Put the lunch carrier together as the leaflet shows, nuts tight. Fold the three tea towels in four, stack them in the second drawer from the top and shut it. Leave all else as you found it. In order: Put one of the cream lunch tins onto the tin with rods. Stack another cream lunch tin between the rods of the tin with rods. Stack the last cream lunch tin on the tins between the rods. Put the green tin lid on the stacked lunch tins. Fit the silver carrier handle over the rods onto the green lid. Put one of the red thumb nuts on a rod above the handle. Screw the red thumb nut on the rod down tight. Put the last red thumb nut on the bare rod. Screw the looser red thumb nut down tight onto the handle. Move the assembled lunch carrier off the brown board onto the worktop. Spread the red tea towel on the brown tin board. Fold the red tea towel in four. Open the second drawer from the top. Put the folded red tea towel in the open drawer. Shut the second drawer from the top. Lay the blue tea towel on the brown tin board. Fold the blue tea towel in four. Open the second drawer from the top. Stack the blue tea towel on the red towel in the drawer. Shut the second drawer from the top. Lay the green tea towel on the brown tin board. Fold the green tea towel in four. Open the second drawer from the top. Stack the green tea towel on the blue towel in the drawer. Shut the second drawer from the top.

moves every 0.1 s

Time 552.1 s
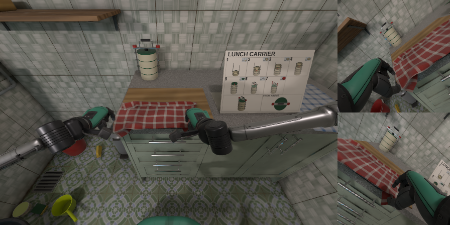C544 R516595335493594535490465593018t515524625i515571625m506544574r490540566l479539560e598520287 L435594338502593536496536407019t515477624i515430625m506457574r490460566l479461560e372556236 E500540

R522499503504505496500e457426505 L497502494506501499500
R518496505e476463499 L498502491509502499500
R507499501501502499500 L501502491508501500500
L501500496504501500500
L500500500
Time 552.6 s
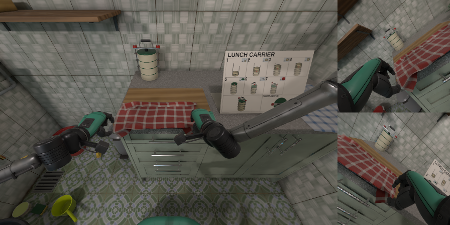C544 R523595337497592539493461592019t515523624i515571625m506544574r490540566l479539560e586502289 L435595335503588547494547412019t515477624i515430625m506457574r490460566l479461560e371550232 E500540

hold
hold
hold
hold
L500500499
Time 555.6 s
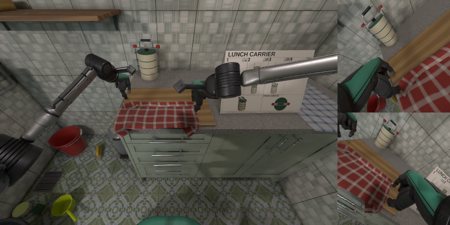C544 R523575347499598517492483598022t515521624i515572625m506544574r490540566l479539560e599502280 L442588381500600501494501400021t515478624i515428625m506457574r490460566l479461560e404566285 E500540

hold
R499501500499500501500
R494503498497501505500
R488506496494503509500
R482509494490504514500
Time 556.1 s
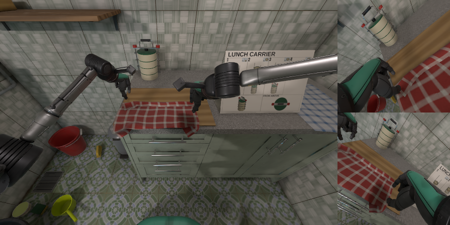C544 R520576346492599513495487599022t515521624i515572625m506544574r490540566l479539560e598503281 L442588382500600501494501400021t515478624i515428625m506457574r490460566l479461560e404566285 E500540

R476510492487506519500
R470510491484508524500
R464508490480511529500
R460504491477514534500e499519509
R457498493474517538500e499522509
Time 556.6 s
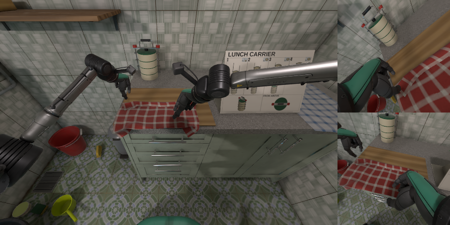C544 R501580340447584488511522597022t515521624i515572625m506544574r490540566l479539560e598511285 L442588382500600501494501400021t515478624i515428625m506457574r490460566l479461560e404566284 E500540

R457491498470520542500e499527509
R459483506466524545500
R466477517463527547500
R476472529460531550500
R490472542457534552500
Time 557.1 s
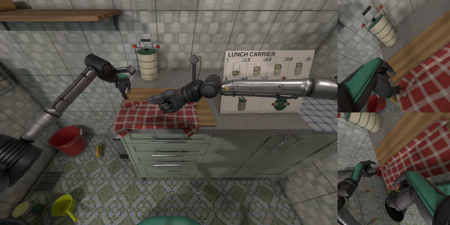C544 R480568347400506496503583556022t515521624i515572625m506544574r490540566l479539560e597528290 L442588382500600501494501400021t515478624i515428625m506457574r490460566l479461560e404566284 E500540

R506475553455537553500
R521477560454538554500
R531476559455537556500
R538476554456535557500
R540478547458532557500
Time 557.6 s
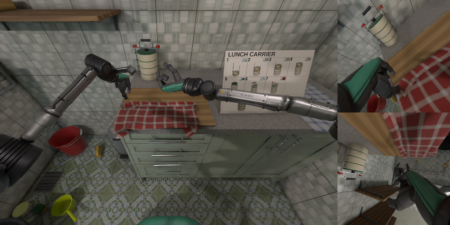C544 R493553379455453576431572503022t515521624i515572625m506544574r490540566l479539560e595542290 L442588382500600501494501400021t515478624i515428625m506457574r490460566l479461560e404566284 E500540

R540484539459530558500e495507502
R540494531461530558500e495503503
R539504523462529556500e495502503
R535514514464529554500e495502503
R529520506466529550500e494501504
